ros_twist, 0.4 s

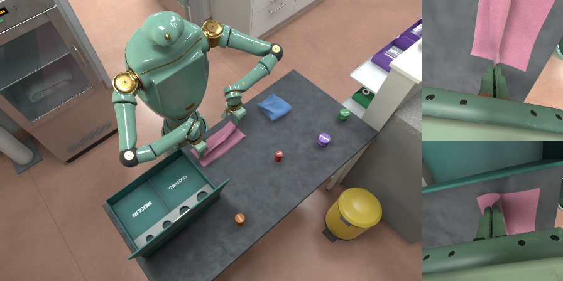R 393 -120 63, 18 0 -98, -98 -1 -18, 2. L 374 140 70, 18 0 -98, -98 0 -18, 2. Base. Camera 1037 -439 1398, -43 26 -86, 62 78 -8

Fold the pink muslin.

right_twist: {linear: {x: -0.059, y: 0.000, z: -0.080}, angular: {x: 0.00, y: 0.00, z: 0.00}}
right_gripper: {position: 0.005}
left_twist: {linear: {x: -0.068, y: 0.000, z: -0.093}, angular: {x: 0.00, y: 0.00, z: 0.00}}
left_gripper: {position: 0.000}
cmd_vel: {linear: {x: 0.000, y: 0.000}, angular: {z: 0.000}}
